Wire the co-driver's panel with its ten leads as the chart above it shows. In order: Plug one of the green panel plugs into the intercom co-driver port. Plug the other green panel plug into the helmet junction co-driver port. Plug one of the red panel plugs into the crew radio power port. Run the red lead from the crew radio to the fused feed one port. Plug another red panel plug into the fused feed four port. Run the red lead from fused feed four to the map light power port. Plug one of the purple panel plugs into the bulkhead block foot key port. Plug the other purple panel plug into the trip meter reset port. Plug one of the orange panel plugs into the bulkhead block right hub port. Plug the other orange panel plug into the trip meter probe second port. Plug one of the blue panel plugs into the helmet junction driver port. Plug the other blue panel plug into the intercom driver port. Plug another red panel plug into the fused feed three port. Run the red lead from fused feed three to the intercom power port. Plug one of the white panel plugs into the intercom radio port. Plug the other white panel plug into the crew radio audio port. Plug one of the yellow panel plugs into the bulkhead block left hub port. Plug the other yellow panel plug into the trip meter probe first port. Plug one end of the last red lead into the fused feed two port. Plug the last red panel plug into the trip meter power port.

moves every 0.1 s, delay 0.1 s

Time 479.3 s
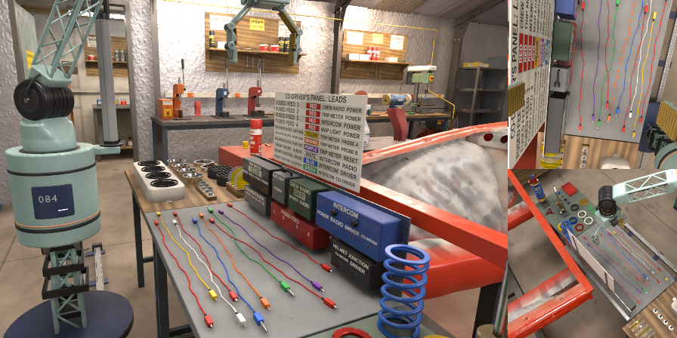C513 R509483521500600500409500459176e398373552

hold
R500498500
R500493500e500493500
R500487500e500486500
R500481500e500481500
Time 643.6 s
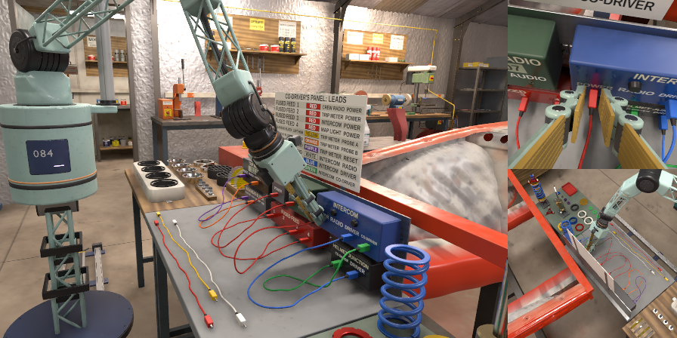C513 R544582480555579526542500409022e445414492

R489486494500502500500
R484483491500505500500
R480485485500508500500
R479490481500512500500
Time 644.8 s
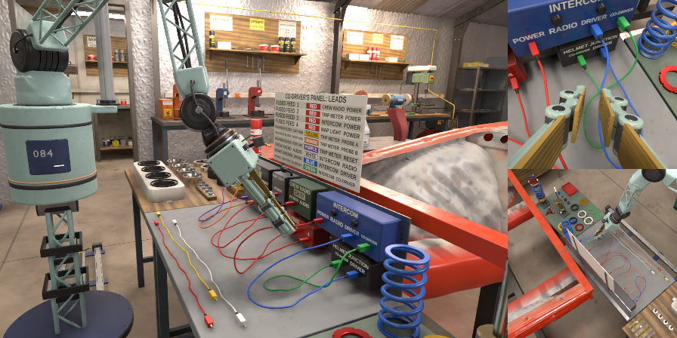C513 R519582454561579490482502402022e435404486

R480512473499520501500
R480512474498520501500
R480512473498520501500
R481512474498520501500
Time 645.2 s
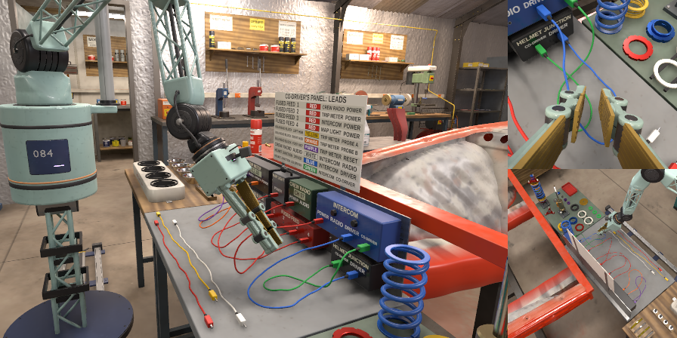C513 R510587443556579474455502411022e436407485

R480512474498521501500
R480512474498521501500
R480512474499520501500
R481512474499520502500
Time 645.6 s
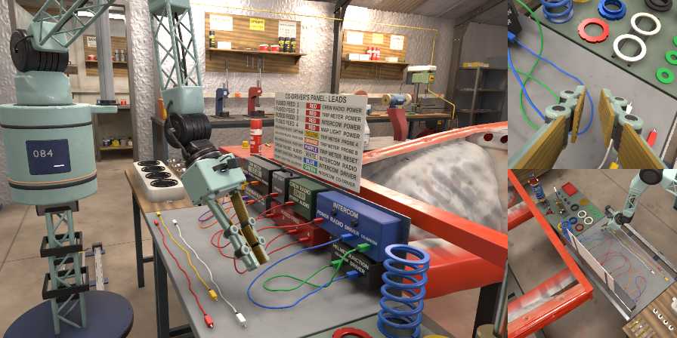C513 R503591433547579461434502425022e437410485

R483514475498520502500
R486515477498520501500
R490517481498518501500
R494516486498515501500
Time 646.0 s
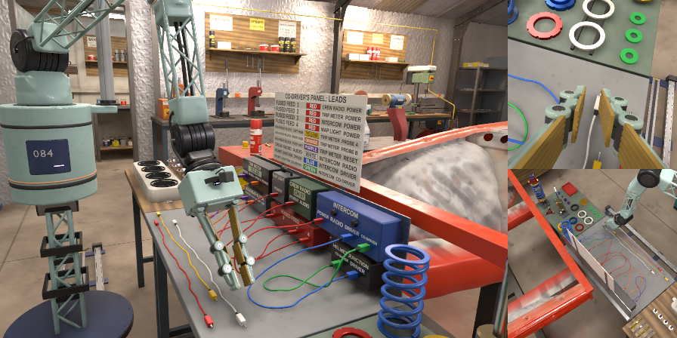C513 R495598422534579450416502446022e439416484

R499514492498511501500
R501510495498507501500
R501505498499504501500
hold
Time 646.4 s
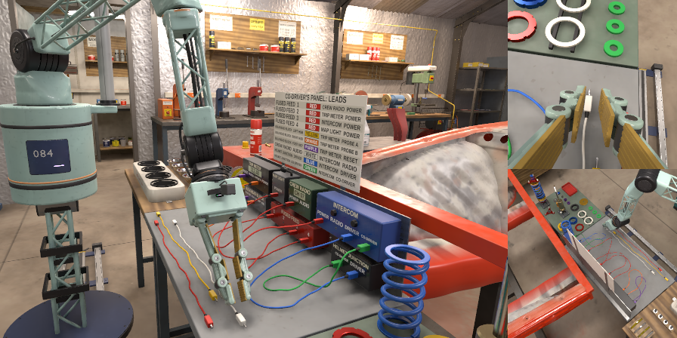C513 R494603419526579445409500458022e444423485

hold
hold
hold
hold
R501505501
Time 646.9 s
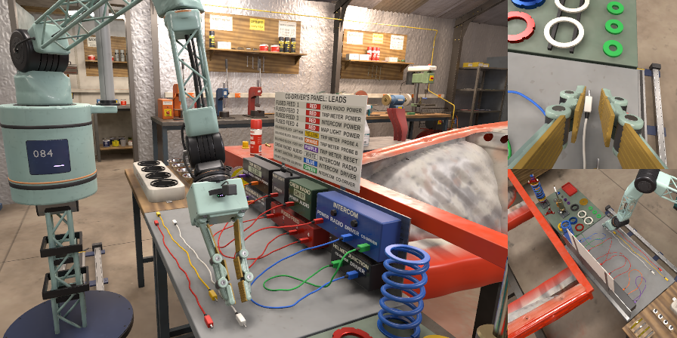C513 R494603419526579444409500458022e444423486

R502510501500499500500
R502516501
R501519501500498500500
R501516501
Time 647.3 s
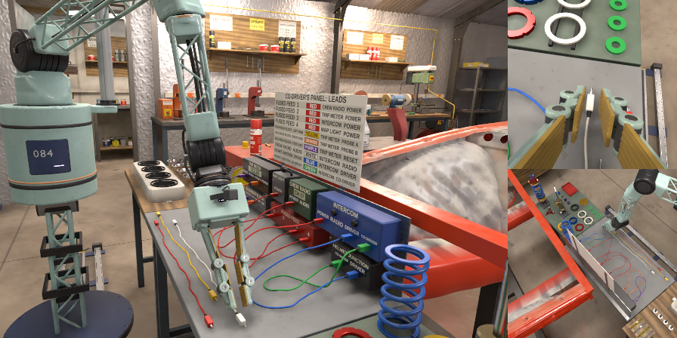C513 R495608419526579445409500458022e445429485

R501509500
R500504501
hold
hold
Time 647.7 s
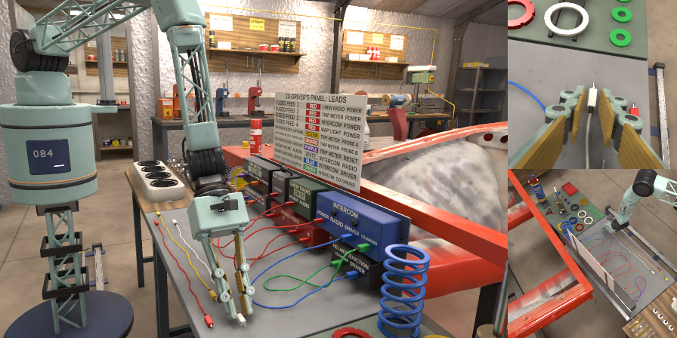C513 R495612419527579445410500457022e446431484

R500500500500500500478
hold
hold
hold
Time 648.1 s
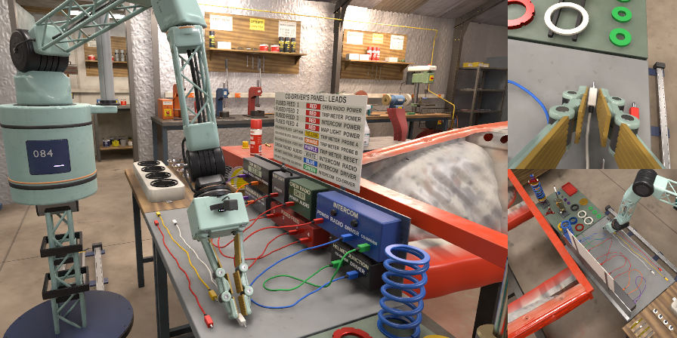C513 R495612419527579445410500457011e446431484

hold
hold
R500497500
R500493500500498500500
R502487502500496500500
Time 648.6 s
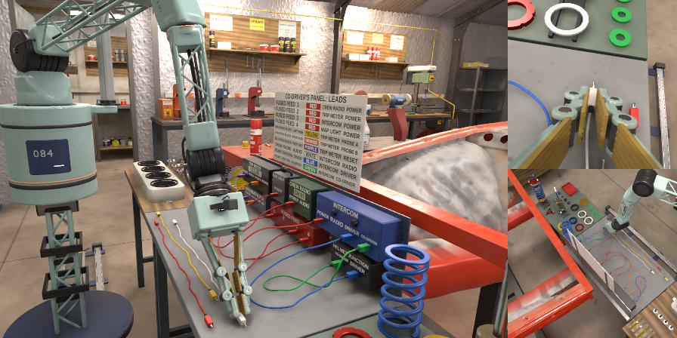C513 R495611419527579445410500456011e446431484

R504484504500494500500
R507481508500490500500
R510480511501487500500
R513481515501484500500
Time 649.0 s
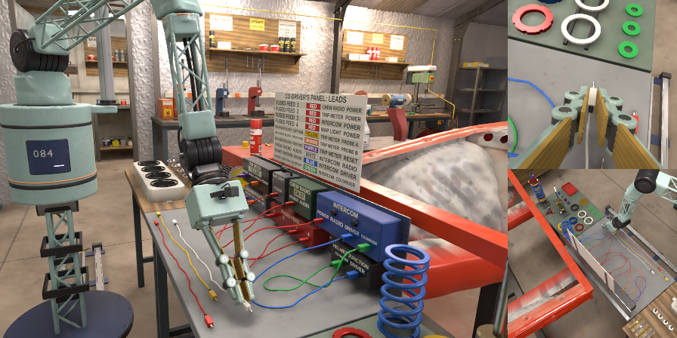C513 R498603422533579448416499446011e444425485

R516482517501482499500
R517482518501481499500
R517483519502481499500
R518483519502481499500
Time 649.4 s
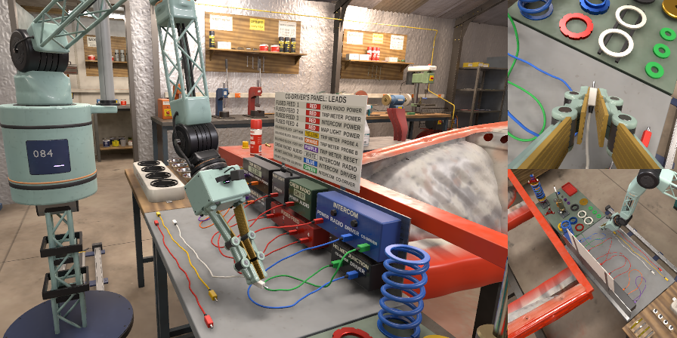C513 R505595430546579459435499424011e440415485

R518483519502480499500
R518483519502480499500
R517483519502480499500
R517483519502480499500
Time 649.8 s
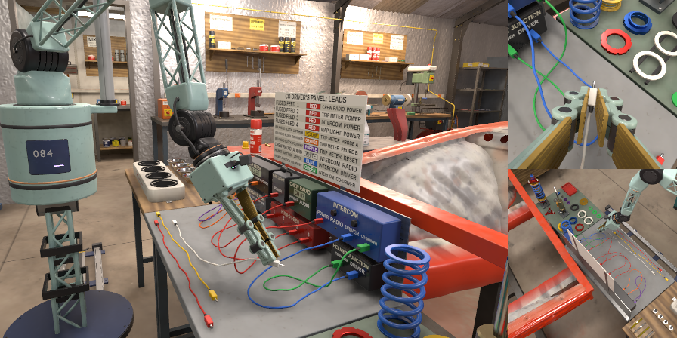C513 R513587439555579473458499409011e436409484

R518482519502480499500
R517482519502480499500
R517484519501480499500
R516484519501480499500
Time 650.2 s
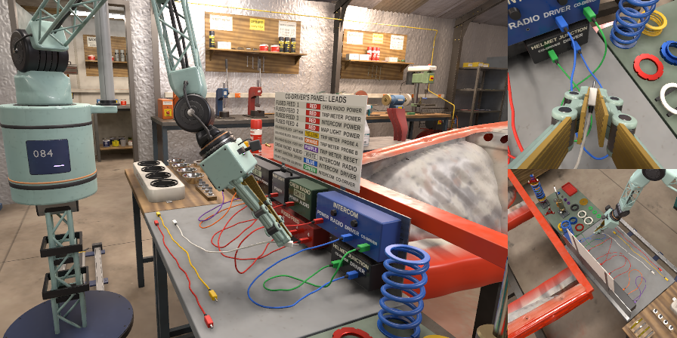C513 R520580447560579490485499401011e433404484

R516484519502481499500
R517490518502481500500
R519497516502481500500
R521505515501481499500
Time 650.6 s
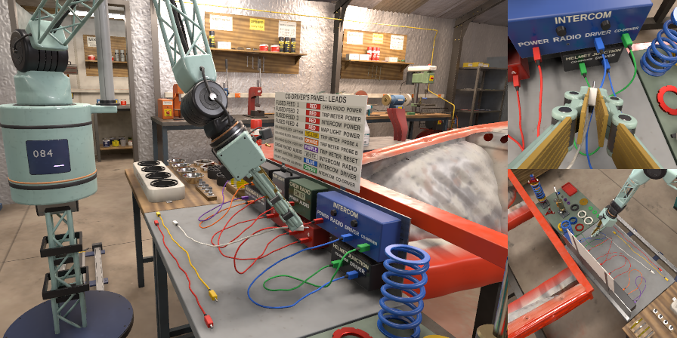C513 R528575455560580507513499401011e433404483

R523510514501482499500
R525514514501484499500
R526514513501487499500
R523509511500491498500
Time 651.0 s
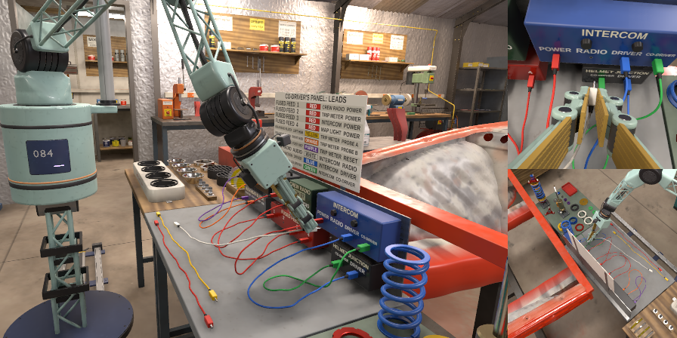C513 R538581461556580522536501407011e438415482

R519505509500494498500
R514502506
R509500503500499499500
R504499502
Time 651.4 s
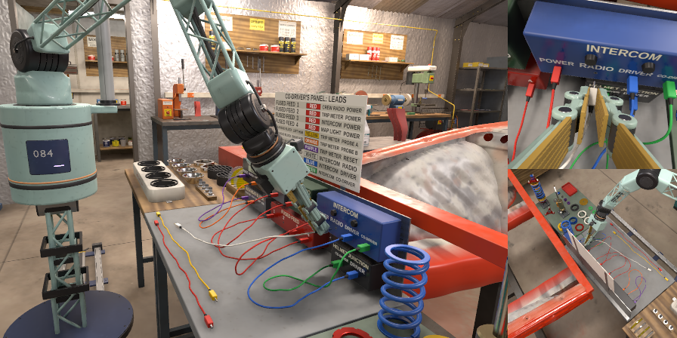C513 R544582464555579526542500409011e441420483

hold
hold
hold
R502500500
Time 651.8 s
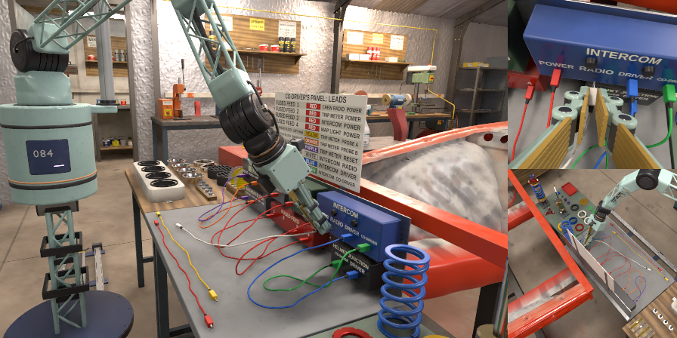C513 R545582464556579526542500409011e441420484

R504500501
R507500503
R508500504
R510501505
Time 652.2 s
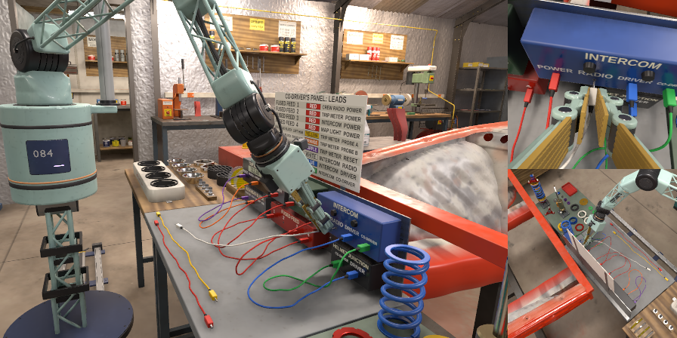C513 R547582465555579526542500409011e442421485

R511500505
R511500504
R510500504
hold
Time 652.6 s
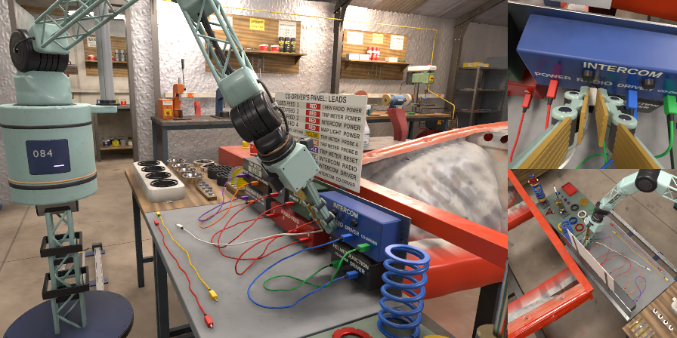C513 R549582466554580526542500409011e443421486

hold
hold
R503500501501500499510
R501500500501500499511
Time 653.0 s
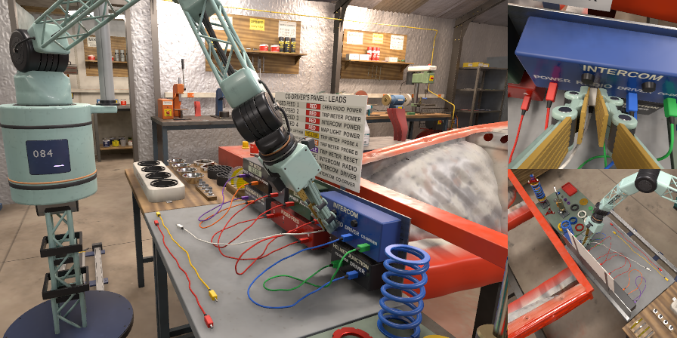C513 R550582466555580525542500409011e444422486

hold
R500500500500500499500
R500500500
R499500500
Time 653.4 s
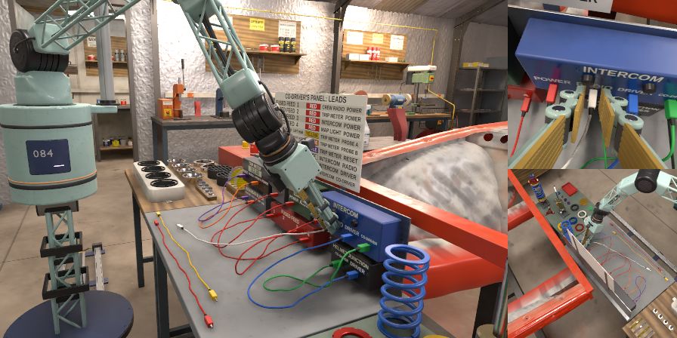C513 R551582467555579526542500409022e444422486

R497497499
R495493498
R489487497500499500500
R483484497500497500503
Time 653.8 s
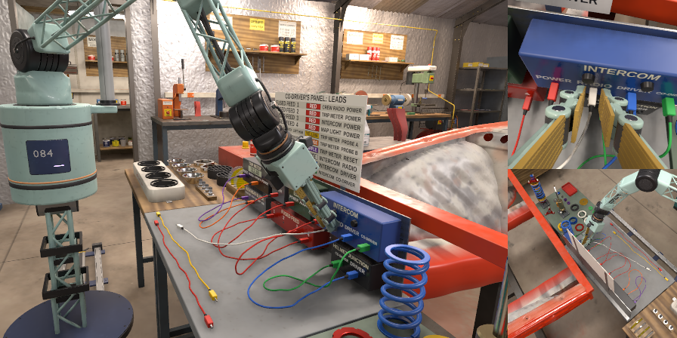C513 R549580466556579526542500409022e443420486

R476483501500493500503
R471488507501489501500
R466497516501486501500
R463503522501483501500
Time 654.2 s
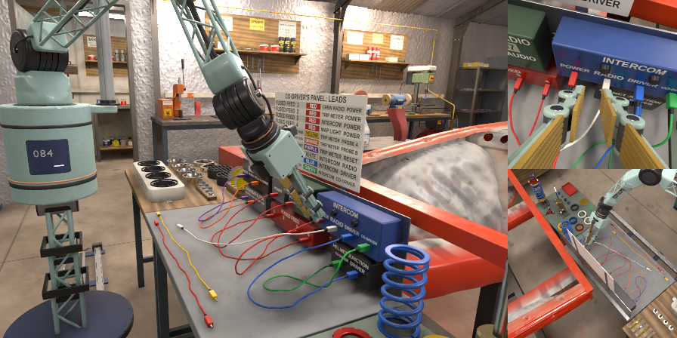C513 R536574469552579532554499416025e437411483

R460508527501481501500
R460510528501481501500
R460511529502481501500
R460510529502480502500
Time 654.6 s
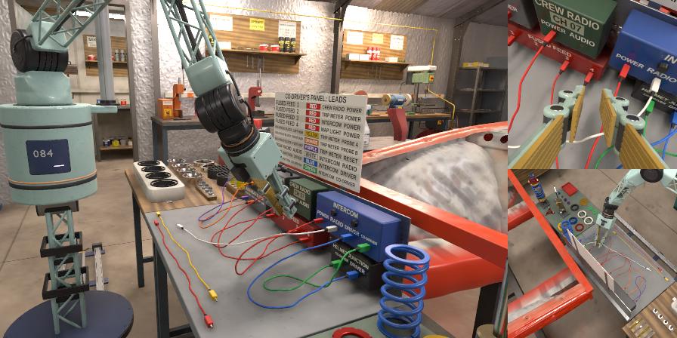C513 R519577481543579544574498433025e435410481

R460511529501480502500
R460511529501480502500
R460511530501480502500
R460511529501480502500
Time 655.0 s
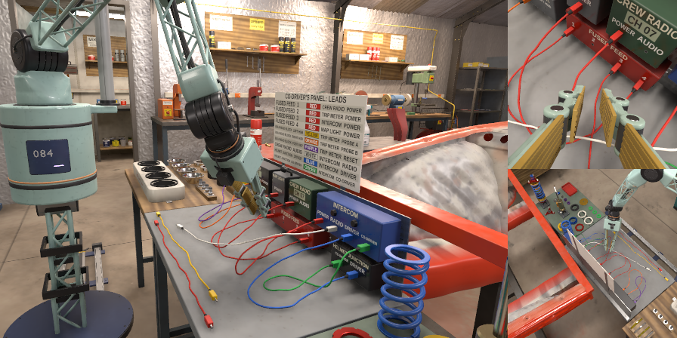C513 R502582493529579554589498455025e435410481

R460511529501480502500
R460511528501480502500
R460511529501480502500
R460510529501480502500
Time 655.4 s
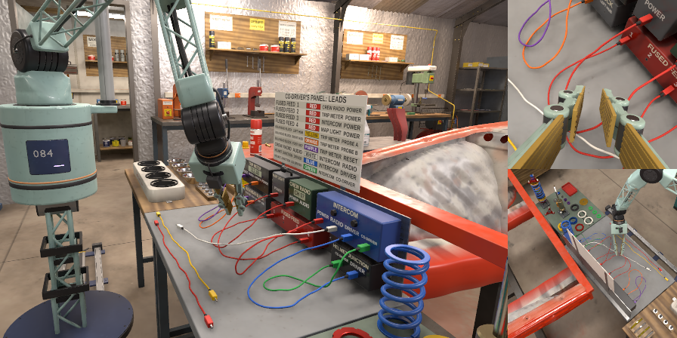C513 R487586503515579559598498478025e436411482

R460511529501480502500
R460511529500480503500
R460511528500480503500
R460510528500480502500
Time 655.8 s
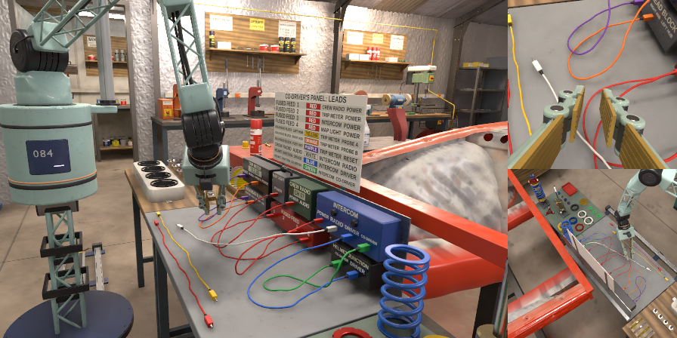C513 R467591517495579561600499509025e440412487

R460511528500481502500
R461511528500481502500
R463513527500481502500
R468514523500482502500
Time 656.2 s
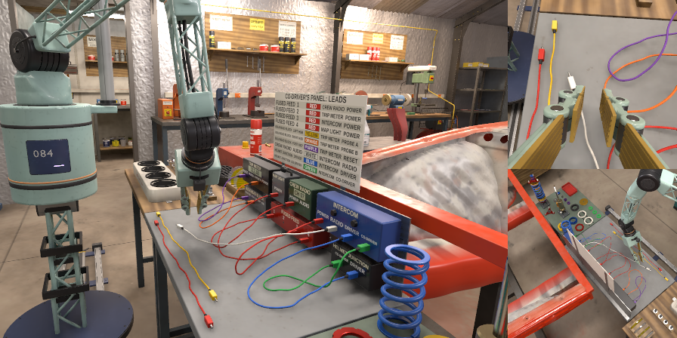C513 R450595529479579558594499535025e445414494

R476516519500485502500
R483516514499488501500
R490513509499492501500
R496509504500495501500
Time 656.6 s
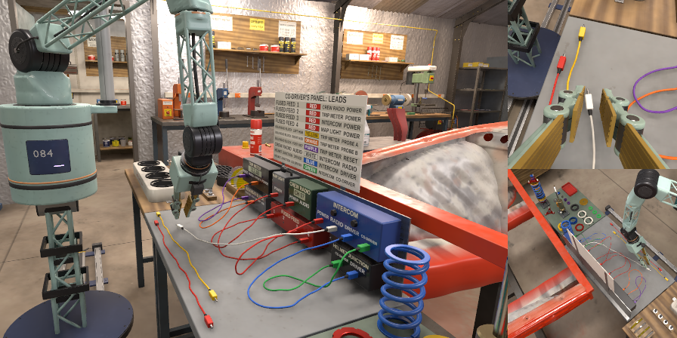C513 R442602536469579553586499551025e451418500

hold
hold
R499500501
hold
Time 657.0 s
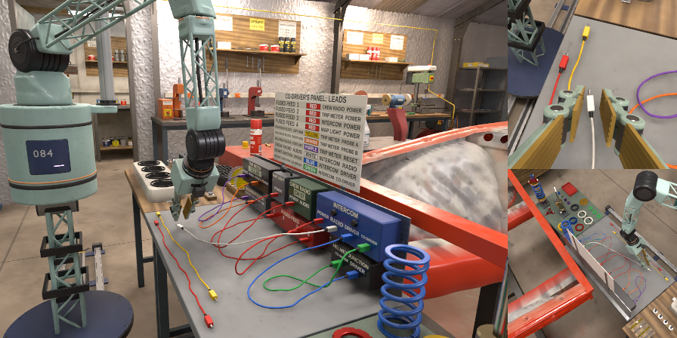C513 R442603536468579553585500553025e452420501

hold
hold
R501505500500499500500
R501510500500497500500
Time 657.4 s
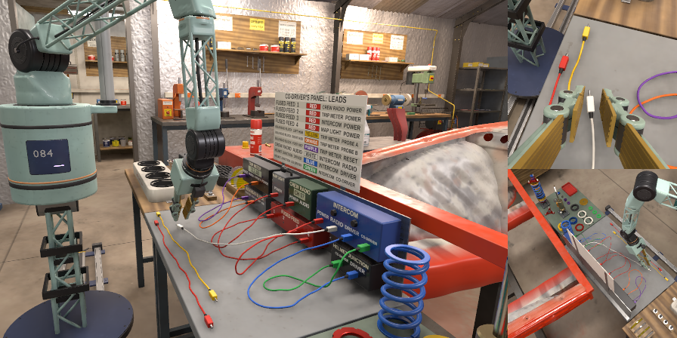C513 R442603536468579553585500553025e452420501

R500516501500496500500
R500518501499497500500
R501515501
R500510500
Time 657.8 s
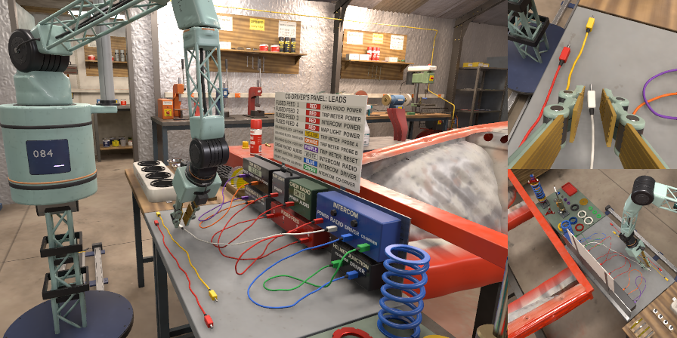C513 R442611536465578551582500557025e455428502

R500504500
hold
hold
R500500500500500500475
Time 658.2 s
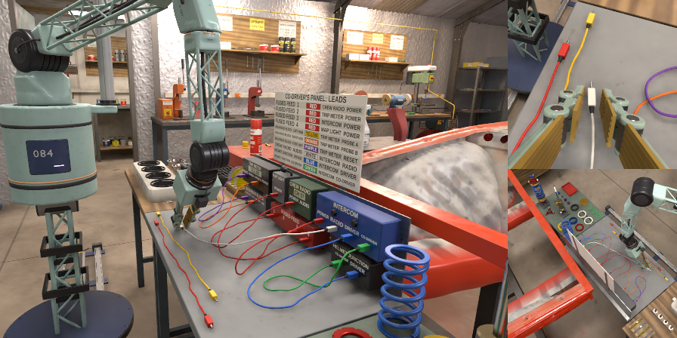C513 R442612536465579551583500556025e456428502

hold
hold
hold
hold
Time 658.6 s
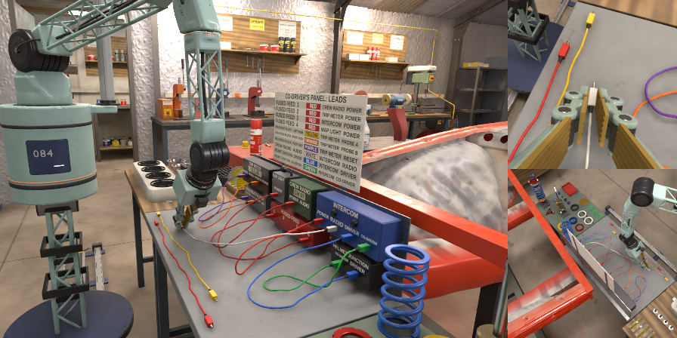C513 R442612536465579551582500557011e456428502

hold
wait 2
R500496500
R500492500500501500500
R503487498500504500500
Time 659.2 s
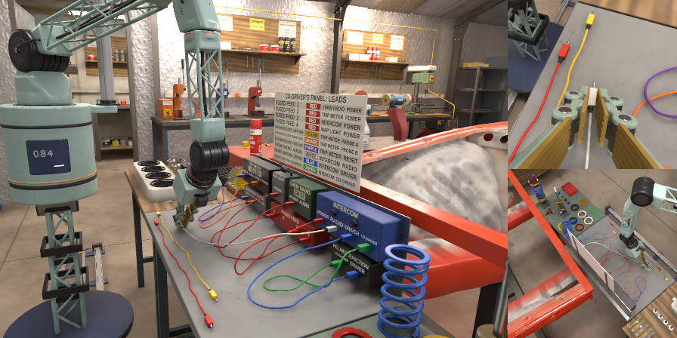C513 R442611536465579551583500556011e455428502

R507484495500507500500
R514482491501510500500
R520481487501513500500
R526483483501517500500
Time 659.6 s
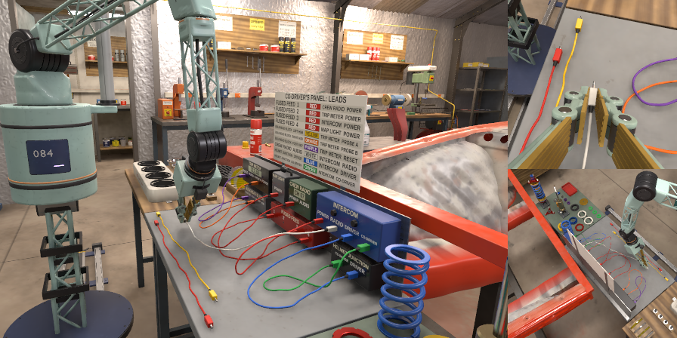C513 R447603534472579554589501546011e452421500

R529485481501519500500
R531486480501519499500
R532486480501520499500
R531486480501520499500
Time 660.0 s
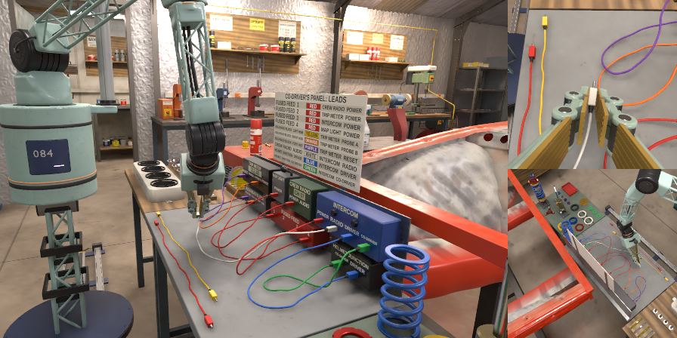C513 R461596524488579560598502517011e444415491

R531486479501520498500
R531486479500520498500
R531485480500520498500
R532485480500521499500
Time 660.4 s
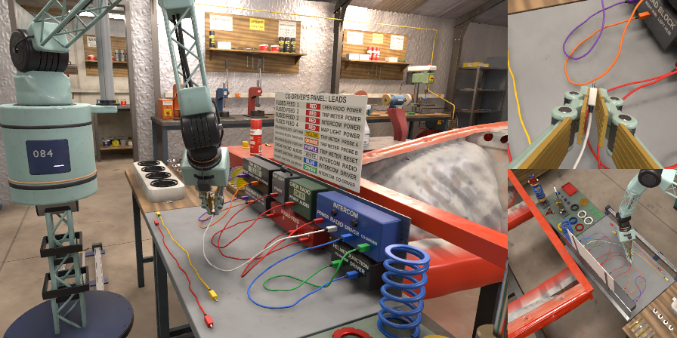C513 R475589516506579561599501489011e439411486

R531486479500520499500
R531486479500520498500
R531486480500520498500
R531486480500520499500
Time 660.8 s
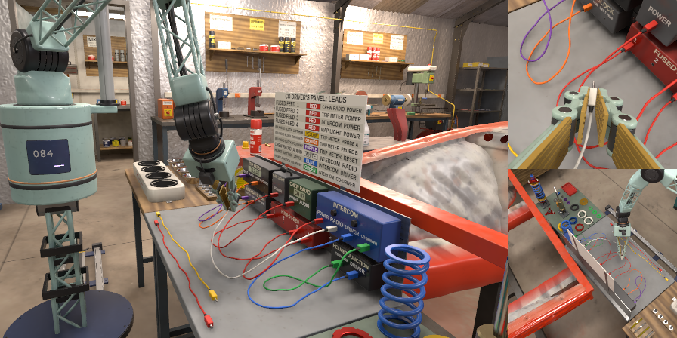C513 R487584508521579557593501464011e436407485

R531486479499520499500
R531486479499520499500
R531485480499520498500
R532489481499520498500
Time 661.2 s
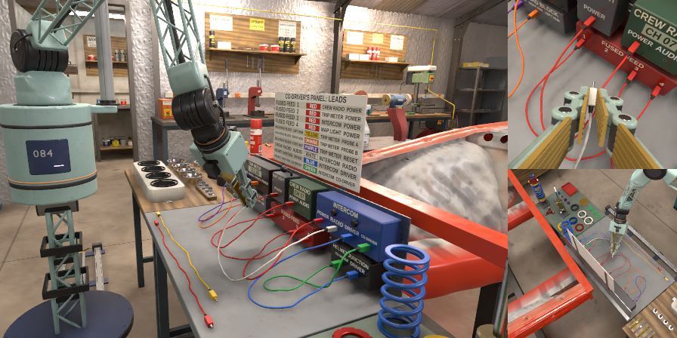C513 R500577499536579549579502439011e433402485

R531494484499520499500
R531503491499520499500
R531510499499519499500
R531515506498517499500
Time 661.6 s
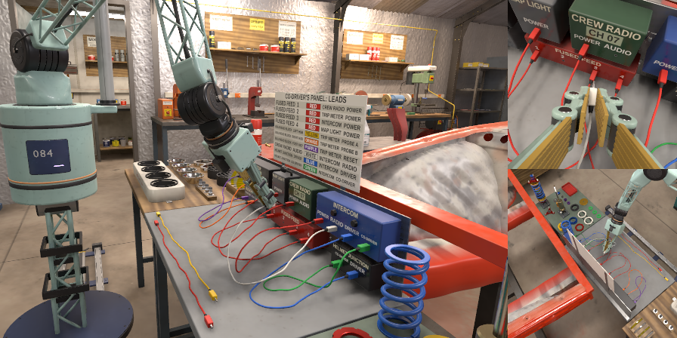C513 R514576494549579537559502419011e434400488

R529516510498514499500
R525512511498510499500
R520506510499507499500
R513502507
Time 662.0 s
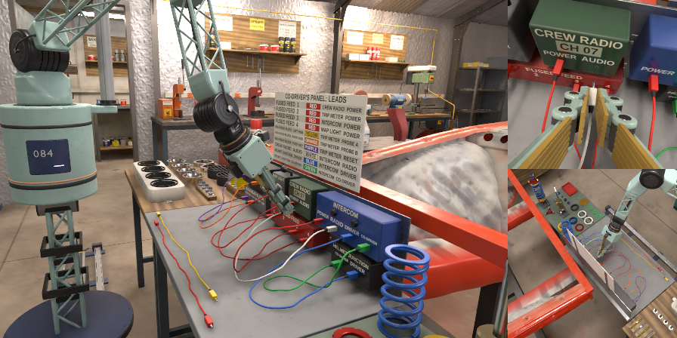C513 R527582498555579527543501410011e443405498

R508501504
R504501502
hold
hold
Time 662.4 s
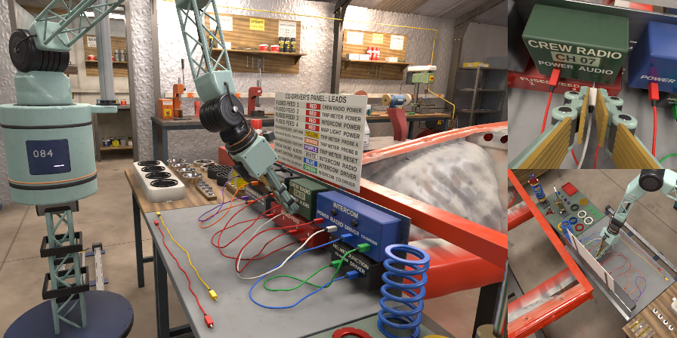C513 R529582499555579526542500409011e444405499

hold
R501500501
R503500502
R506500503
R509500504
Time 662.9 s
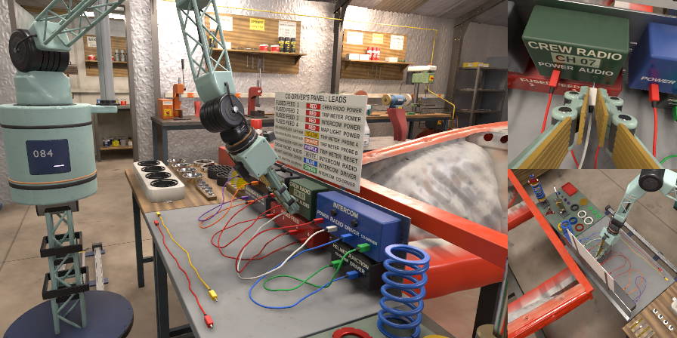C513 R530582500555579526542500409011e445406500

R511500504
R511500505
R511501505
R509500505500501499500
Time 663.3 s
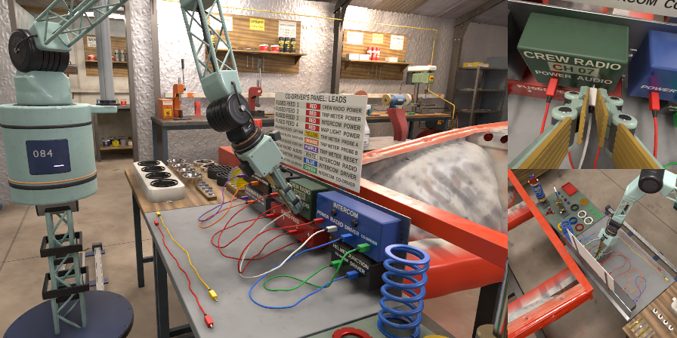C513 R533582501555580526542501409011e446406502

R509500504
hold
hold
R503501501501500498510
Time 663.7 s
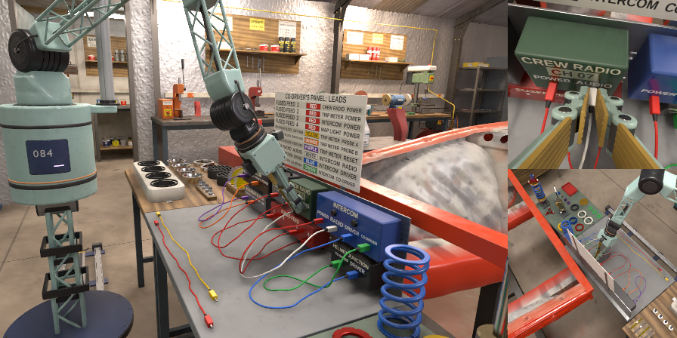C513 R534582502554580525541500409011e447406503

R501501500501500498511
hold
R500501501
hold
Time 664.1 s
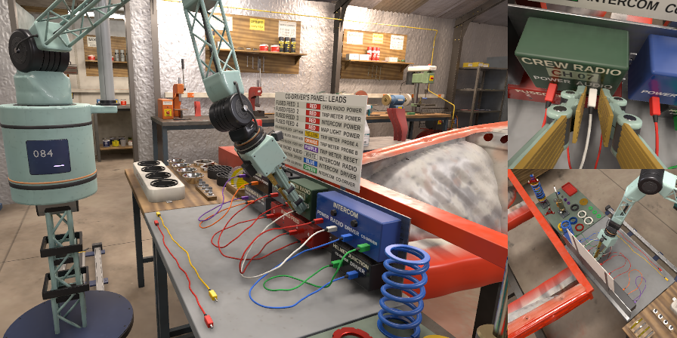C513 R534582502555579525542500409022e447406503

R499499500
R498496499
R495492498500499500500
R488487497500498500500
